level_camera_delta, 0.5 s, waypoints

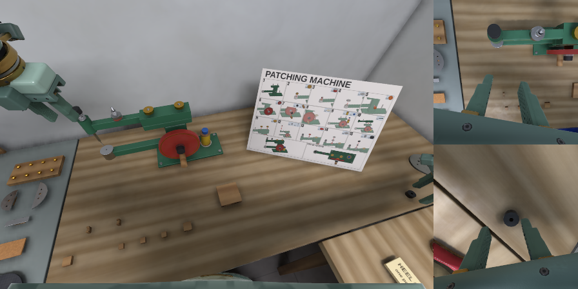R 649 562 243, 0 100 -1, 25 1 97, 44. L -336 282 299, 0 98 21, 100 0 0, 37. Base. Head 0 52. Camera 604, 0 79 61, 100 0 0

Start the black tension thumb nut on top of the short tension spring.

R499512509500500500500 L500500500500500500500 B500500500
